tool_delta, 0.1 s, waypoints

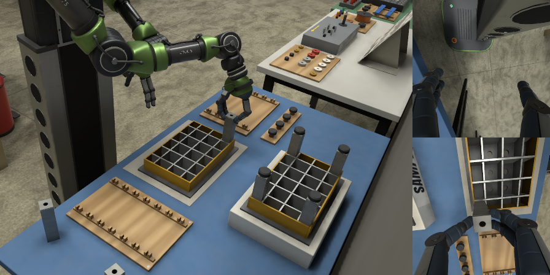R 147 680 1036, -6 100 2, -85 -6 53, 24, tips 0 -19 144, 12 21 146, -12 21 147. L -182 745 1245, -8 99 7, -69 -10 72, 126, tips 0 75 145, 12 -74 147, -12 -74 147. Base. Camera 822, 6 60 80, 100 -9 0

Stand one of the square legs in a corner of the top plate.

R500499516503498500486t500523490i500476491m500475490 L500500500500500500500 B500500500
